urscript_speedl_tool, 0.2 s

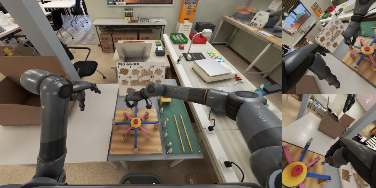R -67 570 399, -18 98 3, -95 -19 25, 0, tips 17 40 123, 24 51 123, 6 59 125, -14 43 56. L -254 414 331, -1 100 -1, -33 -1 -94, 96, tips 17 13 122, 29 -106 123, 6 -107 125, -18 -107 121. Base. Head 0 49. Camera 756, 0 75 66, 100 0 0

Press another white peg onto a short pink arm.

speedl(in_tool([0.048, 0.138, 0.047, -0.02, -0.01, -0.11]), a=5) # right
rq_move(255) # right
set_thumb([0.010, 0.035, -0.035]) # right
set_index([0.000, -0.020, -0.015]) # right
set_middle([0.000, -0.020, -0.015]) # right
set_ring([0.000, 0.000, 0.000]) # right
speedl(in_tool([0.000, 0.000, 0.000, 0.00, 0.00, 0.00]), a=5) # left
rq_move(0) # left
set_thumb([0.000, 0.000, 0.000]) # left
set_index([0.000, 0.000, 0.000]) # left
set_middle([0.000, 0.000, 0.000]) # left
set_ring([0.000, 0.000, 0.000]) # left
set_base([0.000, 0.000, 0.00])
set_head([0.00, 0.00])
